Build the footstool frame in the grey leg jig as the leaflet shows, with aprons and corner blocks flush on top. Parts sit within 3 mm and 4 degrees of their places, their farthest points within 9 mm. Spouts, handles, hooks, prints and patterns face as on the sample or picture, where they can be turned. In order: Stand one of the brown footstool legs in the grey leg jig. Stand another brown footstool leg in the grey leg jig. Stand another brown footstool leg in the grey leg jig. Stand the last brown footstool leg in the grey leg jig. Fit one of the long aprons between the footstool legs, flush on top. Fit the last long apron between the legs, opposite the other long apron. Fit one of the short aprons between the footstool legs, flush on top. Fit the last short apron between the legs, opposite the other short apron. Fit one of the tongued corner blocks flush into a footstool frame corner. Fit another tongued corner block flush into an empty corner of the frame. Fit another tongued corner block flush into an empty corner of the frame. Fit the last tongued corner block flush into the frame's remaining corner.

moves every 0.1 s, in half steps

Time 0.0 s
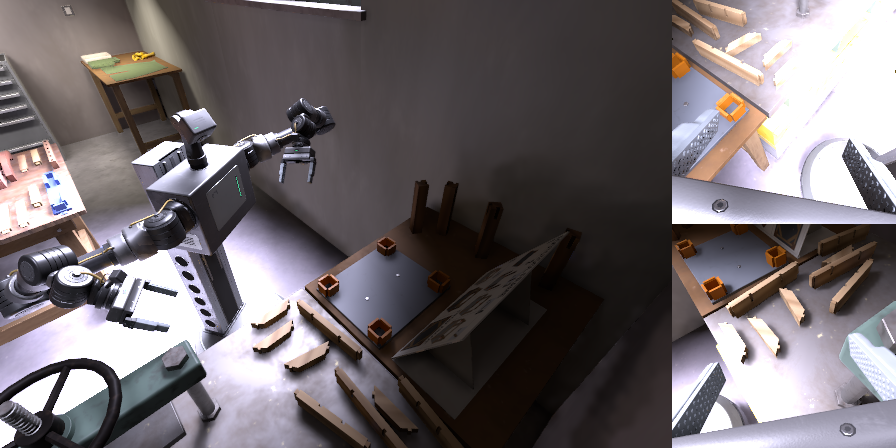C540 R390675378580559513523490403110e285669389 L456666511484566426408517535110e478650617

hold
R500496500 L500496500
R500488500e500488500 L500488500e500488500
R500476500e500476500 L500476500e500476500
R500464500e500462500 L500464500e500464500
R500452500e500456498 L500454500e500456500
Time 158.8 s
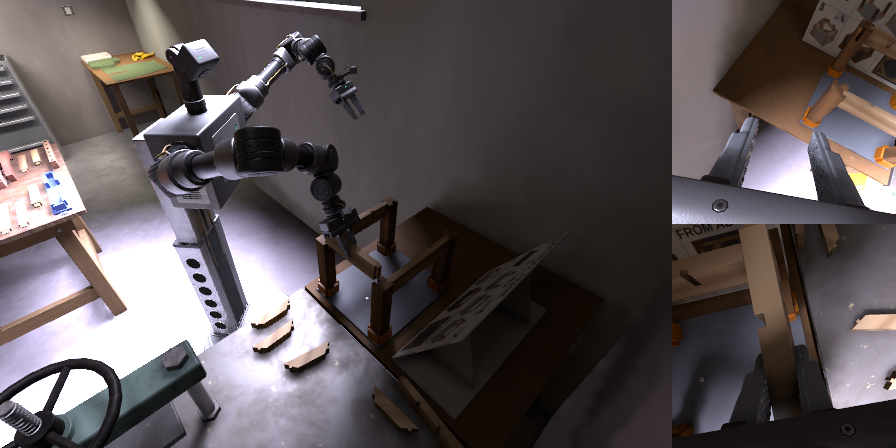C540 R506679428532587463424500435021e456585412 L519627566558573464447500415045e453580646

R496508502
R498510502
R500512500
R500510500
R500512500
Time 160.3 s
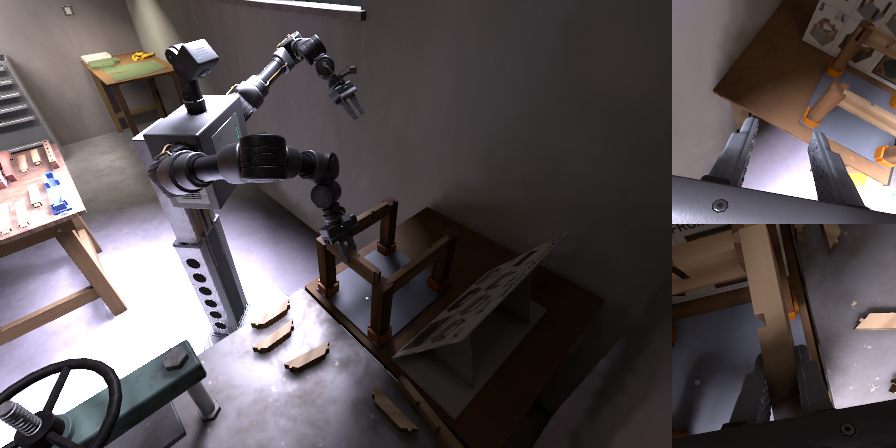C540 R506684427532587463424500435021e457589412 L518627566558573464447500415045e453580646

hold
R496516504
R494520504504500504500
R494524506
R494526506
R496528504
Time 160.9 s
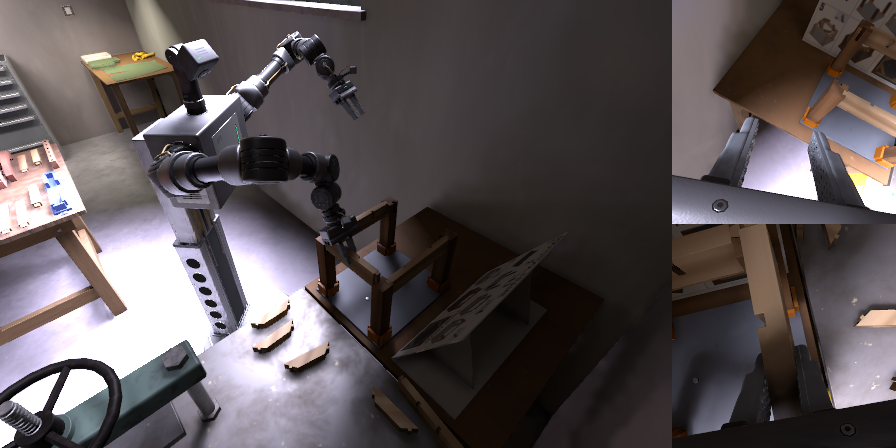C540 R505686428532588464424501435021e458590411 L518627566558573464447500415045e453580646

R496528504
R496528504
R496526504
R496526504
R498522500
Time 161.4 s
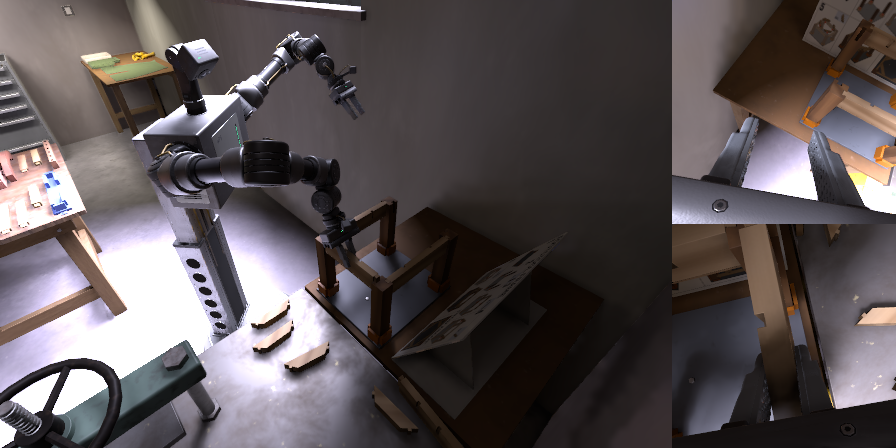C540 R505689428531588464424500435021e459592412 L518626566558573464447500415045e453580646

R498526502
R498524502
R500526498
R500528498
R500532498
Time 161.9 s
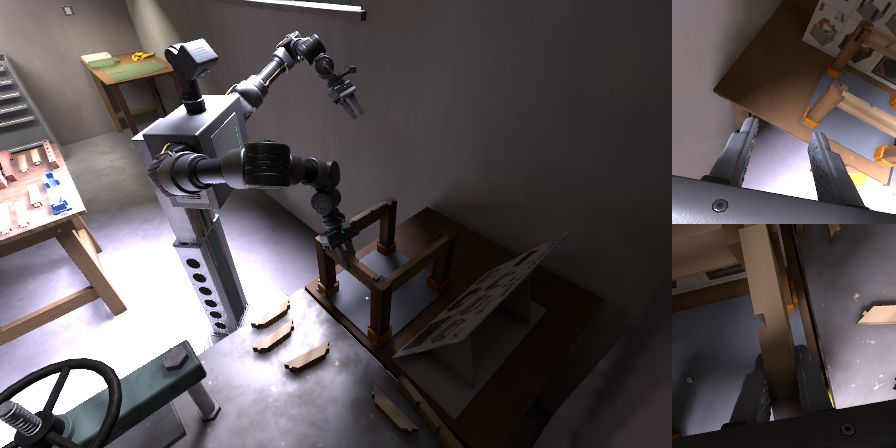C540 R505691429531588464424500435021e459594412 L518626566558573464447500415045e453580646

R500536496
R500542496
R500546496
R506504496500500500500
hold
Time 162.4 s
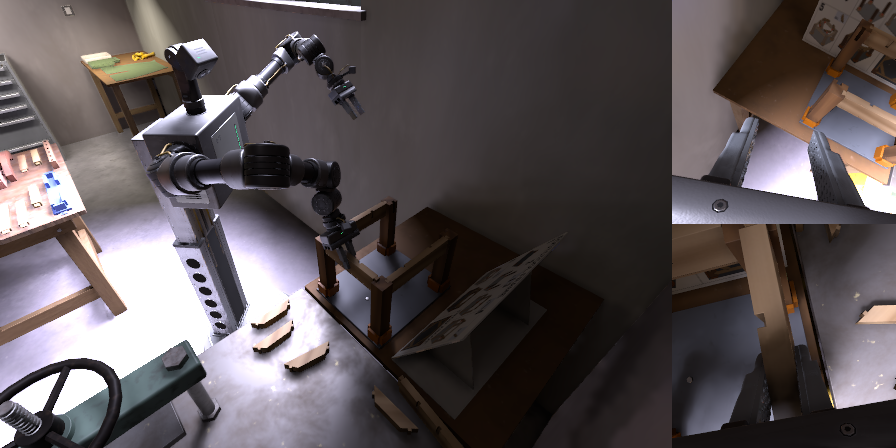C540 R505691428531588464424500435021e459594411 L518627566558573464447500415045e453580646

hold
hold
hold
hold
hold
R502508498
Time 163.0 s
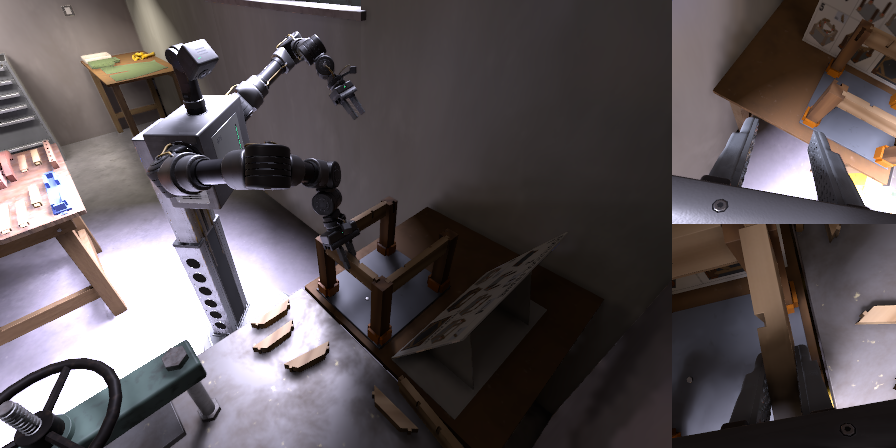C540 R505691428531588464424500435021e459594411 L518626566558573464447500415045e453580646

R502512498500500500500
R502516498
R502520498
R500526498
R500530498500500502500
R500534498
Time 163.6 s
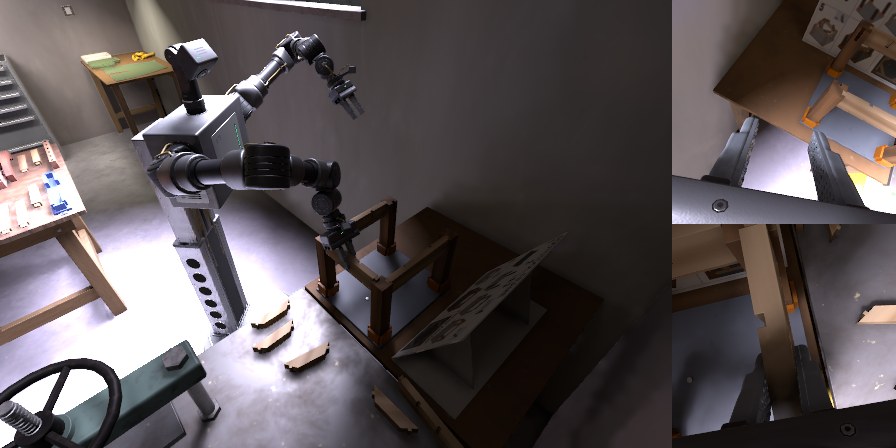C540 R505691428531588464424501435021e459594411 L518626566558573464447500415045e453580646

R500538498
R500542496
R500546496
R500550496
R500554496500500502500
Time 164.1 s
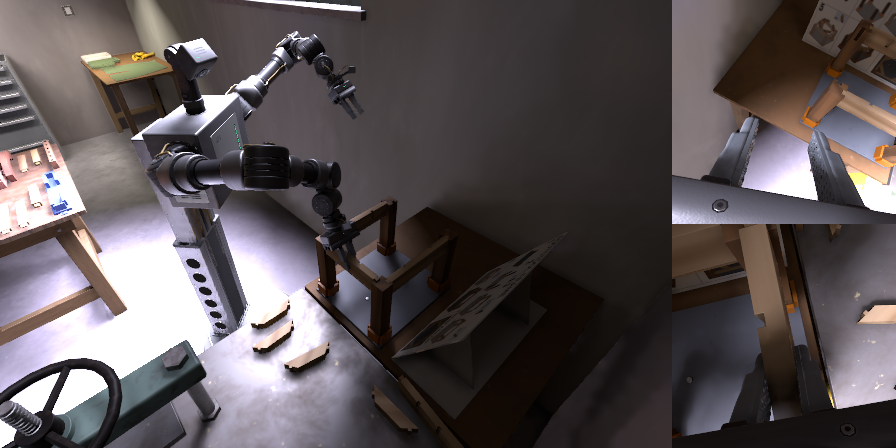C540 R505692428531588465424501435021e459595411 L517626566558573464447500415045e453580646

R506504498500500500500
R504504498500500500500
R506504498
hold
hold
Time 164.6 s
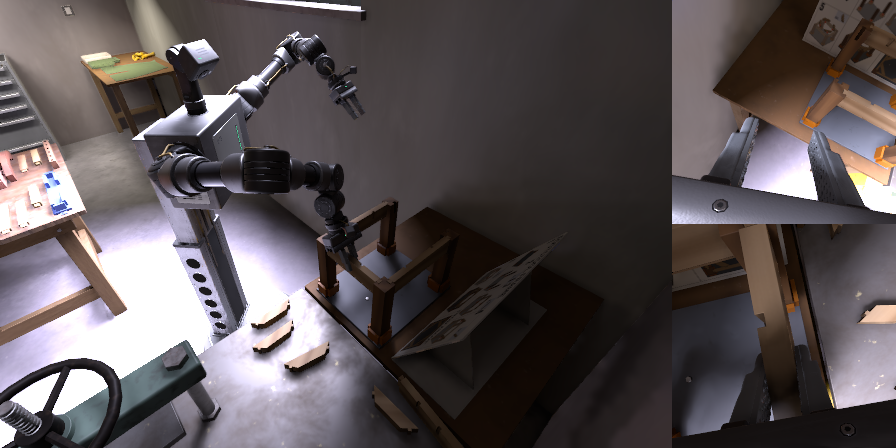C540 R506692427530589466424500435021e458595409 L518626566558573464447500415045e453580646

hold
hold
hold
R502504500500500500513
hold
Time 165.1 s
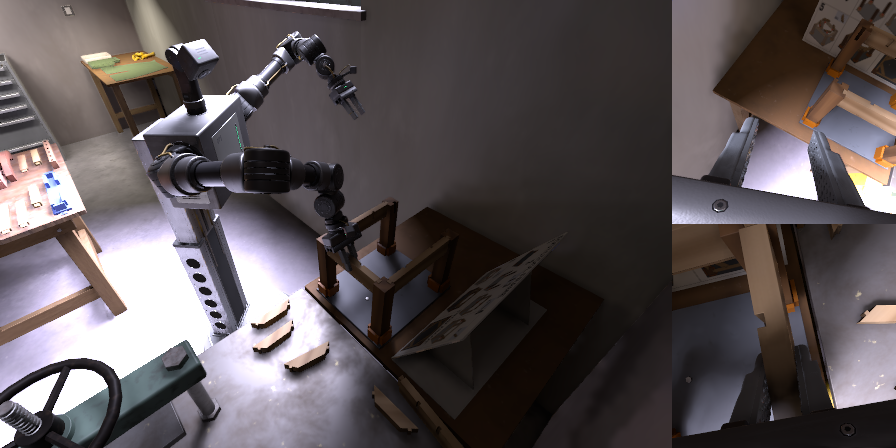C540 R506692427530589466424500435021e459595409 L518626566558573464447500415045e453580646

R502502500
hold
hold
hold
hold
hold
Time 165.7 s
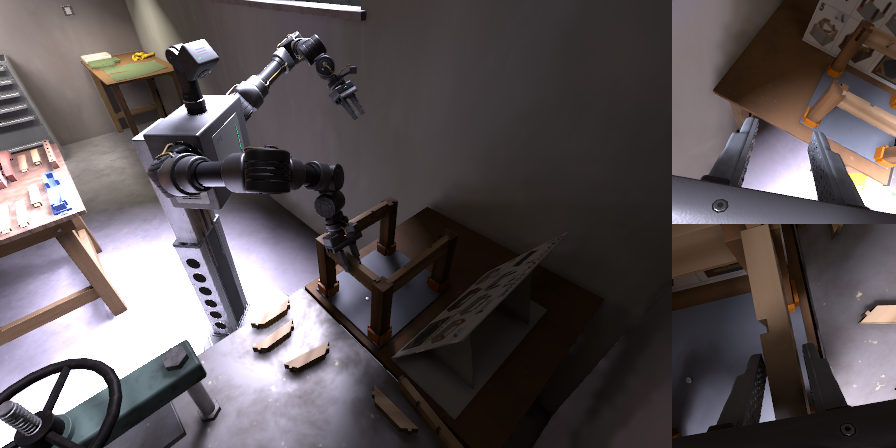C540 R507692427530589466424500435034e459596410 L518626566558573464447500415045e453580646

L500502500
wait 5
R498500500
hold
hold
hold
R500482500
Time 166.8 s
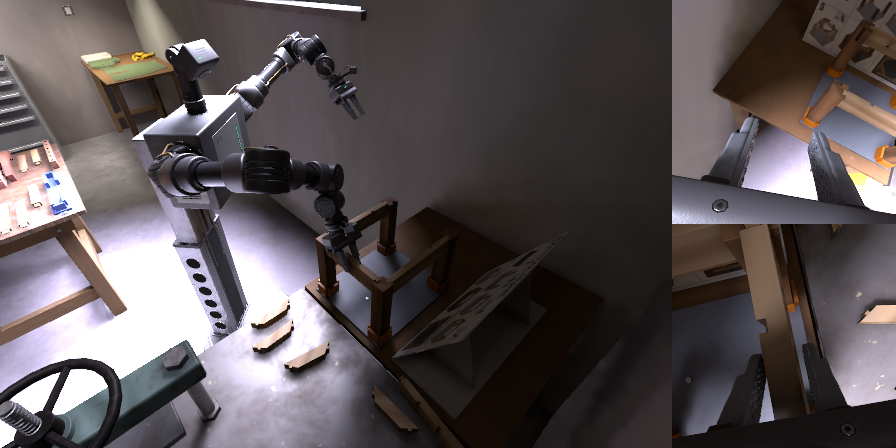C540 R506692427530589466424500435034e459595410 L518627566558573464447500415045e453580646

R500462500
R498440500
R496430502498500500467
R487446511
R481472521
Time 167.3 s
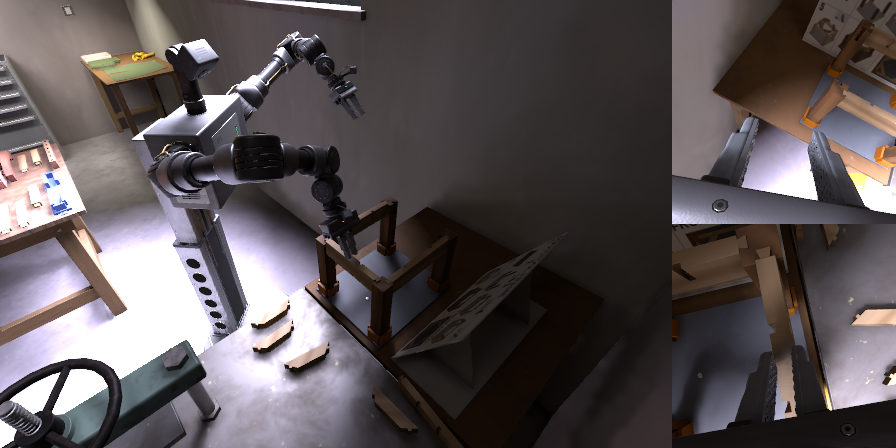C540 R505679428530589466424500435008e455587409 L518627566558573464447500415045e453580646

R483502519
R491518510
R498518502
hold
hold
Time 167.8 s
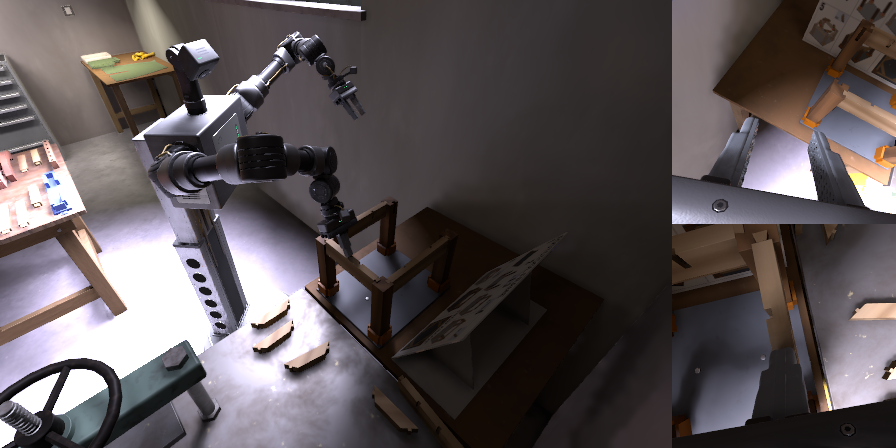C540 R503682430530589466424500435000e456588411 L519627566558573464447500415045e453580646

hold
hold
R500502500
R500508498502500500500
R498512500
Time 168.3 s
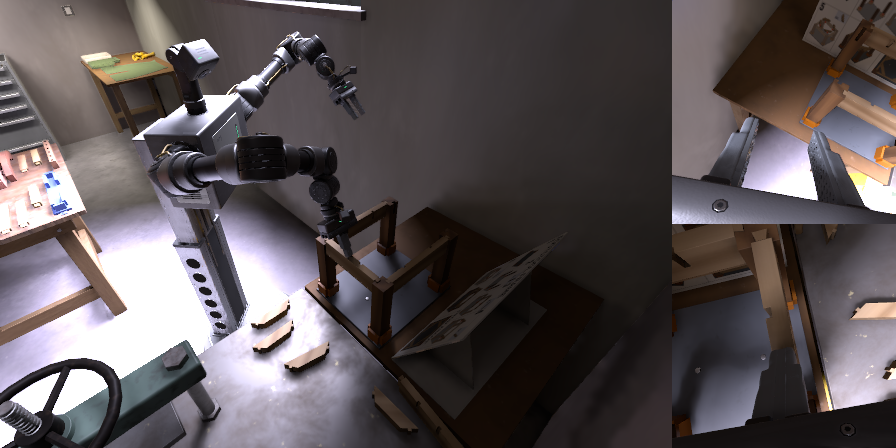C540 R503682430530589466424500435000e456588410 L518627566558573464447500415045e453580646

R496514500e502502502
R494518502502500502500
R494524504502500504500
R494528504504500506500
R492534504
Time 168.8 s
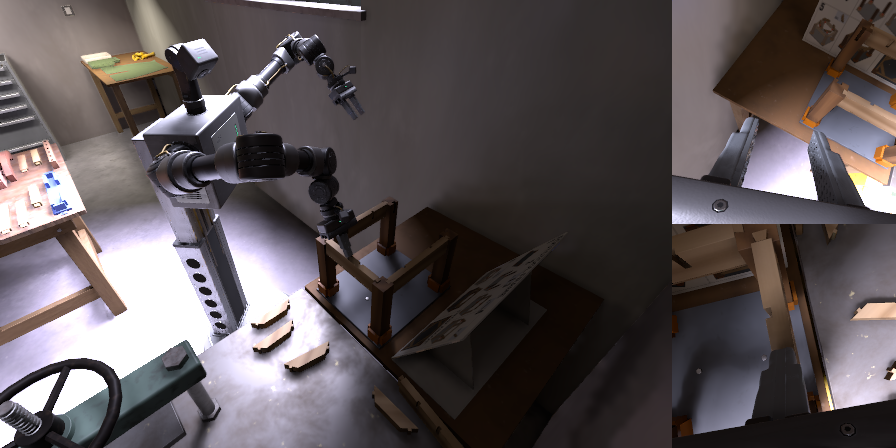C540 R503682430530589466424501435000e457588411 L518627566558573464447500415045e453580646

R492538504
R492542504
R492548504
R492552504
R492558502
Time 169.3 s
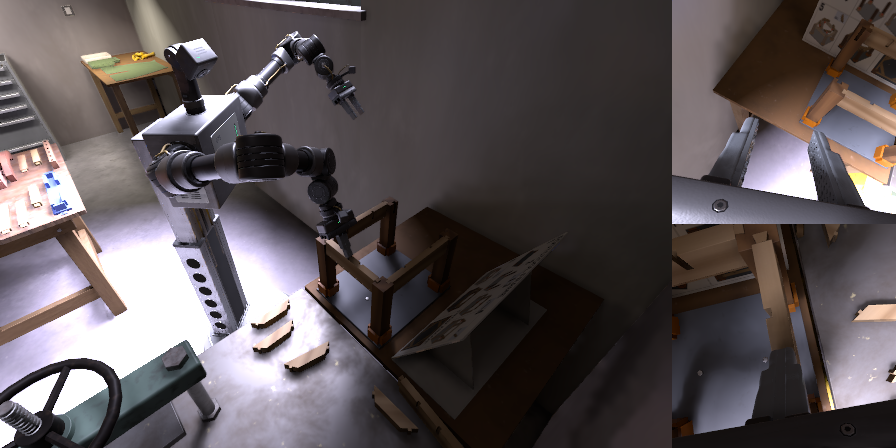C540 R503682430532588465424502435000e457589411 L517626566558573464447500415045e453580646

R506504496500500502500
R506506496500500502500
R508506496 L508502496
hold
R498502500502500500500
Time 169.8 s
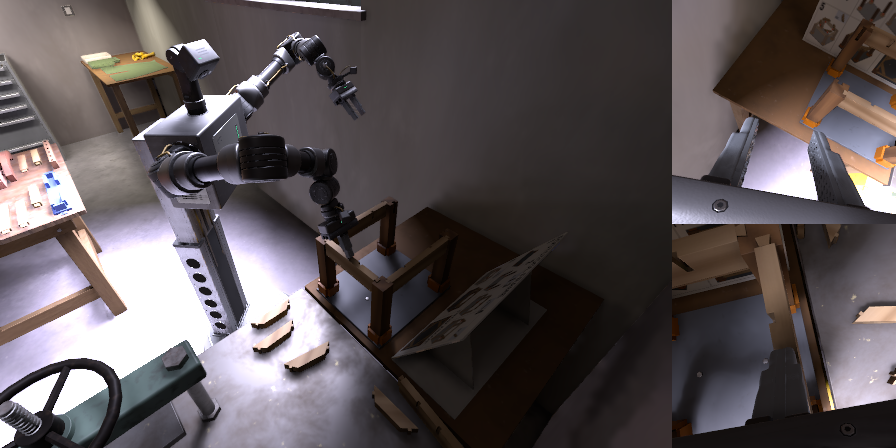C540 R504683430532588464424501435000e457589411 L518627566558573464447500415045e453580646

hold
hold
R498506500502500504500
R494506500504500506500
R494494500
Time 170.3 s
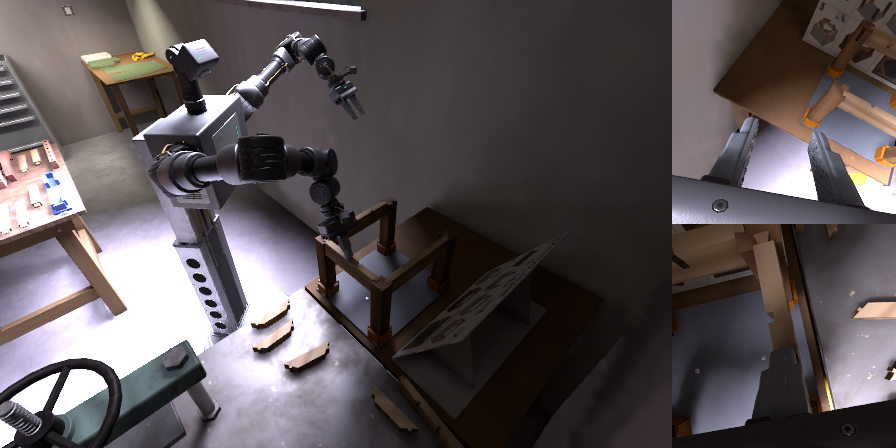C540 R503683430530589466424500435000e457589411 L518627566558573464447500415045e453580646

R496478498
R500476498
hold
hold
hold
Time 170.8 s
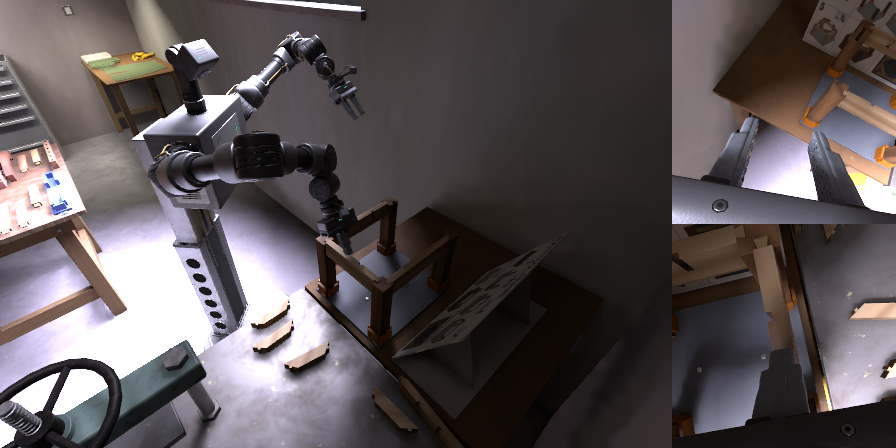C540 R503680430529589466424500435000e455587410 L518627566558573464447500415045e453580646

hold
R502502496
R504502494
R504508496
R504514500
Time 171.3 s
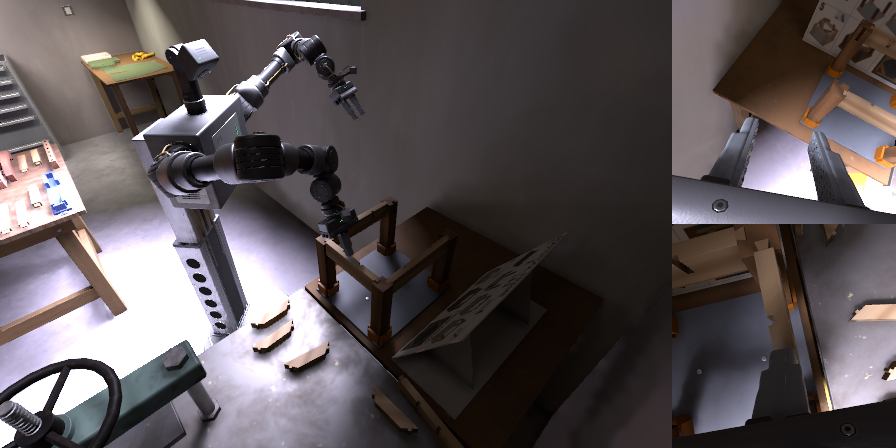C540 R504681429529590466424500435000e456587410 L518627566558573464447500415045e453580646

R502514500
hold
hold
hold
hold
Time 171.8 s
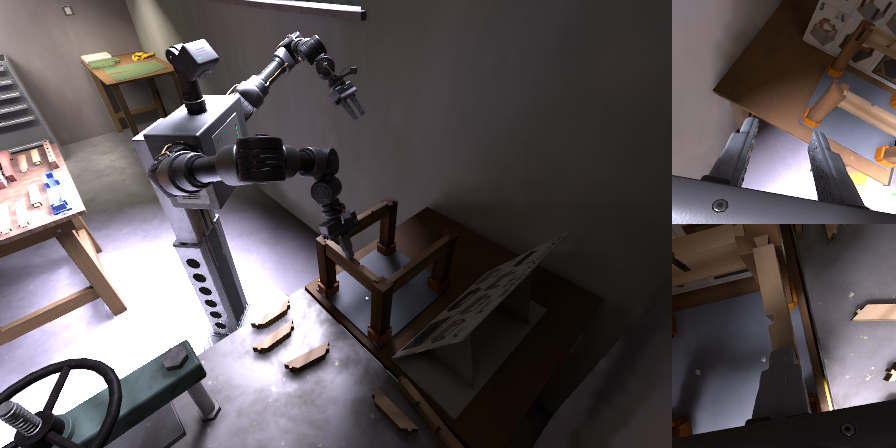C540 R504682429529589466424500435000e456589410 L518627566558573464447500415045e453580646

R498504502
R498510502
R498512502502500500500
R498514500
R498518498502500502500
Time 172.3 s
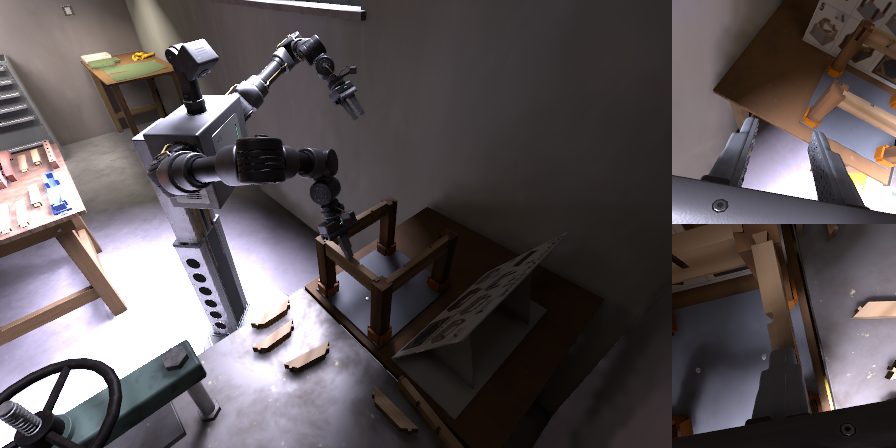C540 R504683430530590467424501435000e456589409 L518627566558573464447500415045e453580646

R498522498
R500524496502500504500
R500526494
R496526498
R494528500
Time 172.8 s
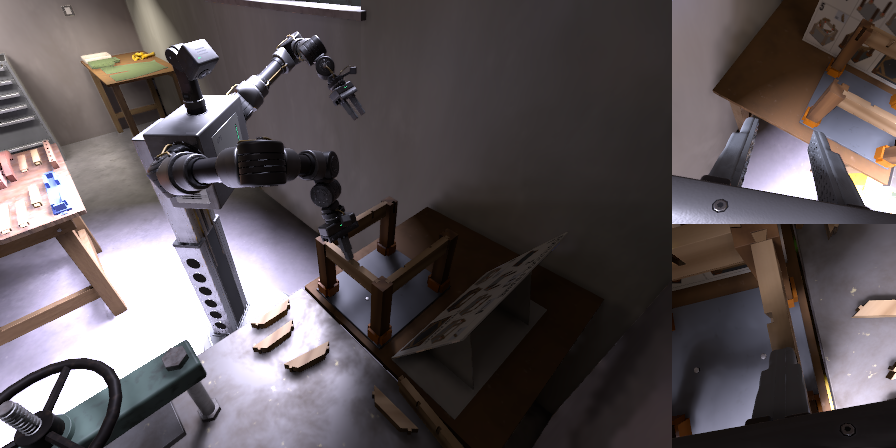C540 R504685430529590467424501435000e457590409 L518627566558573464447500415045e453580646

R496532500
R496536498
R496542496
R498544496
R498546494
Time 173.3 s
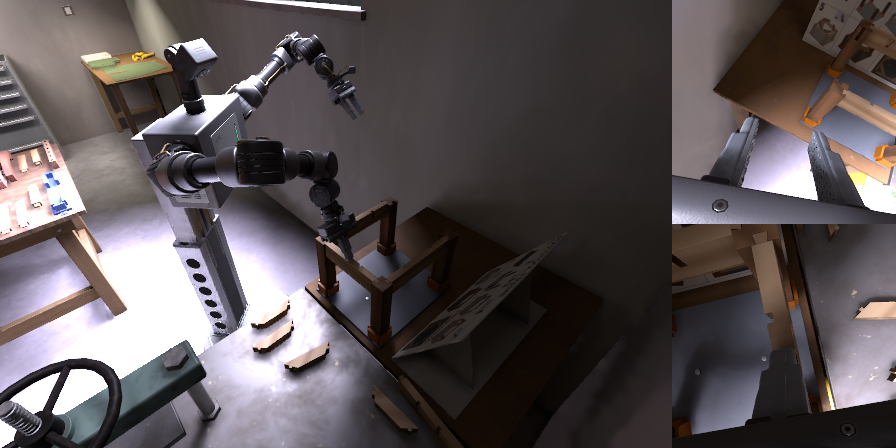C540 R504685430531589466424501435000e457591409 L517627567558573464447500415045e453580646

hold
hold
hold
R500528494502500506500
R502512494502500504500e500496502
R502496496502500502500
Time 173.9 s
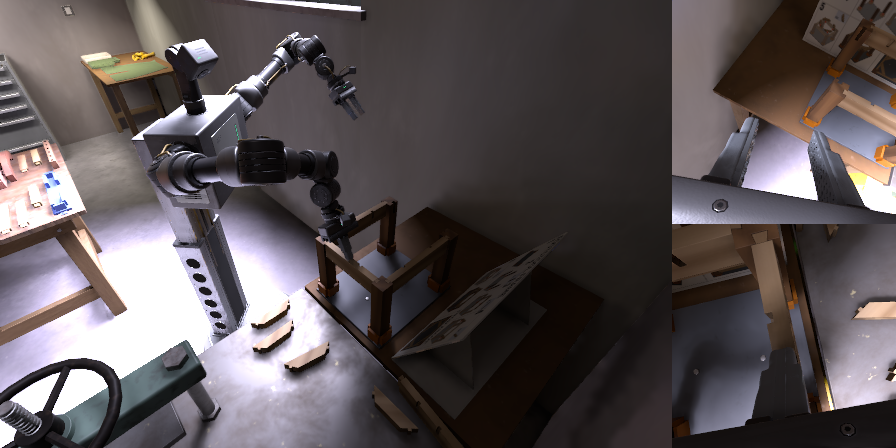C540 R504685430530589466424501435000e457591410 L518627566558573464447500415045e453581646

R502482496
R502478496
R498486500
hold
hold
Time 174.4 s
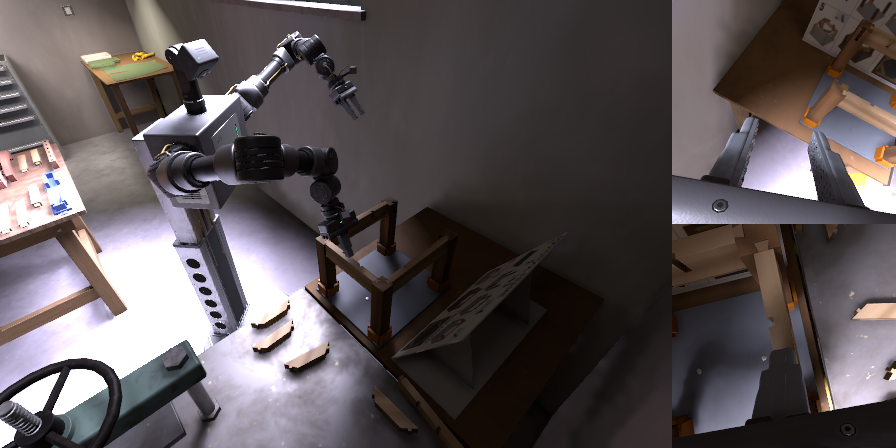C540 R504681429530590467424501435000e456588409 L518627566558573464447500415045e453580646

hold
hold
R498482498
R496464492
R490460463498500498500
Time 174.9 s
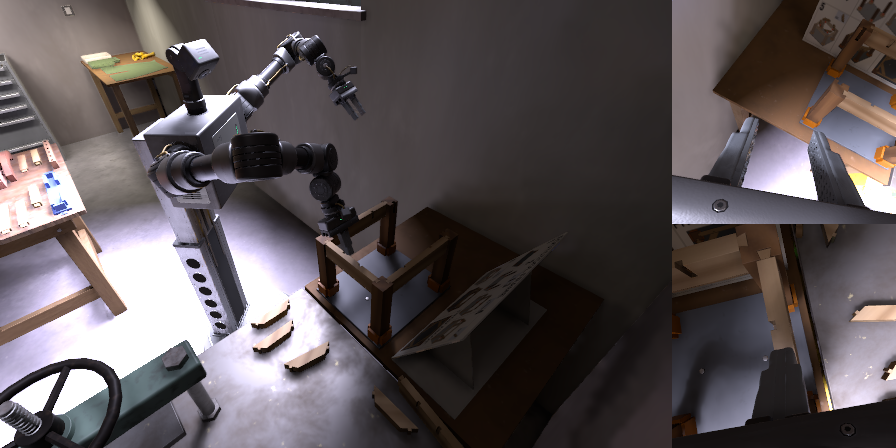C540 R504677428530590467424501435000e455586409 L519627566558573464447500415045e453580646

R484476431496500496540
R481496405494500494540
R482510395494500494540e448510427
R482518389494500494540e444518425
R480520391494500492540e438524422
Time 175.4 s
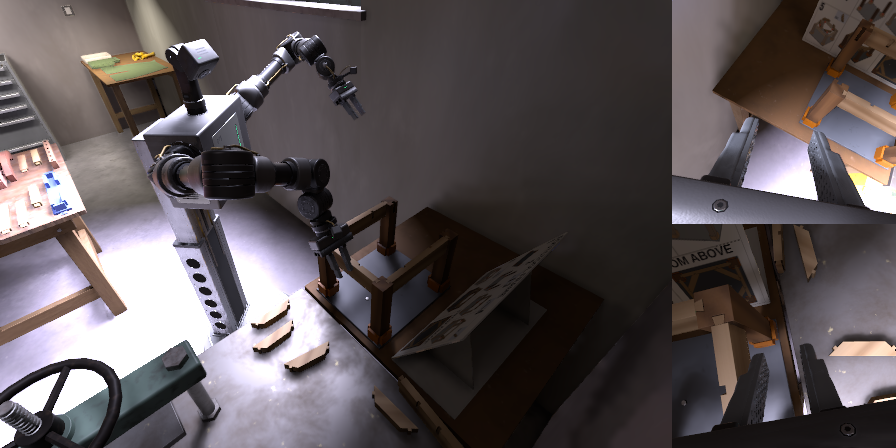C540 R500678405534587463424502435037e443587393 L519627566558573464447500415045e453580646

R480520393494500492528e434530424
R480520397494500492500e432540426
R483518403494500494500e432548430
R485516415496500494500e439546443
R488512433e452534459
